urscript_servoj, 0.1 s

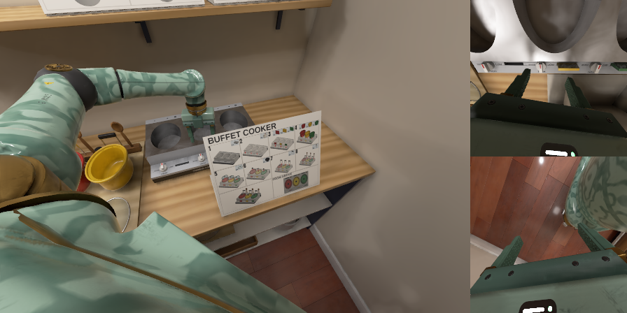R joints 28 29 -128 53 -118 20 -128, 83 -324 558, -25 0 -97, -1 100 0, 110. L joints 87 61 -100 86 121 -92 87, 459 392 997, -9 -7 -99, 58 -81 1, 70. Torso joints 428. Base. Head 30 50. Camera 105 39 1461, 56 32 -77, 50 -87 0
servoj([0.4963, 0.5074, -2.2267, 0.9170, -2.0564, 0.3565, -2.2396]) # right
rq_move(0) # right
servoj([1.5111, 1.0661, -1.7383, 1.5048, 2.1171, -1.6100, 1.5223]) # left
rq_move(93) # left
set_torso([0.428])
set_base([0.000, 0.000, 0.0000])
set_head([0.5245, 0.8731])

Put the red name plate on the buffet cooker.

servoj([1.5185, 1.0917, -1.7345, 1.5296, 2.1078, -1.6300, 1.4858]) # left
set_base([0.000, 0.000, 0.0001])
